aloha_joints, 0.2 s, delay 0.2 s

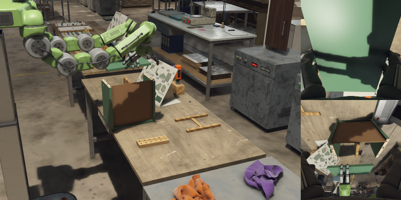R joints -5 48 32 41 137 161 -56, 655 -45 410, -2 42 -91, -100 -5 0, 126, tips 19 -99 129, 18 99 131, -18 99 131, -18 -99 131. L joints 4 50 28 33 122 145 32, 684 238 335, 0 1 -100, -6 100 1, 126, tips 19 85 138, 18 -86 138, -18 -86 138, -18 87 138. Torso joints 829. Base. Camera 21 -1851 988, 33 86 -39, 93 -36 0
[0.067, 0.881, 0.495, 0.568, 2.134, 2.523, 0.559, 1.00, 0.019, 0.085, 0.138, 0.018, -0.086, 0.138, -0.018, -0.086, 0.138, -0.018, 0.087, 0.138, -0.084, 0.845, 0.566, 0.709, 2.386, 2.811, -0.969, 1.00, 0.019, -0.099, 0.129, 0.018, 0.099, 0.131, -0.018, 0.099, 0.131, -0.018, -0.099, 0.131, 0.829, 0.000, 0.000, 0.000]

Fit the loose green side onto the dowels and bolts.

[0.068, 0.890, 0.492, 0.559, 2.132, 2.527, 0.555, 1.00, 0.019, 0.052, 0.148, 0.018, -0.026, 0.149, -0.018, -0.037, 0.149, -0.018, 0.040, 0.149, -0.086, 0.845, 0.564, 0.709, 2.385, 2.810, -0.968, 1.00, 0.019, -0.099, 0.129, 0.018, 0.100, 0.130, -0.018, 0.100, 0.130, -0.018, -0.099, 0.131, 0.830, -0.017, -0.089, 0.000]
